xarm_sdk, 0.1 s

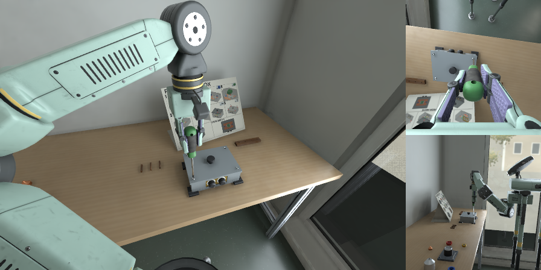R 537 -74 240, 0 0 -100, -12 99 0, 30. Base. Head -16 37. Camera 239 -23 491, 77 -21 -61, -27 -96 0
arm.set_servo_cartesian([536.6, -73.7, 240.5, 179.8, 0.2, -172.9])
arm.set_gripper_position(216)
base.move(0.0, 0.0, 0.0)
head.move(-15.6, 37.4)

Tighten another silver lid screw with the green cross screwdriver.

arm.set_servo_cartesian([537.3, -75.0, 240.5, 180.2, -0.1, -143.4])
arm.set_gripper_position(0)
base.move(0.0, -0.1, 0.0)
head.move(-15.5, 37.4)
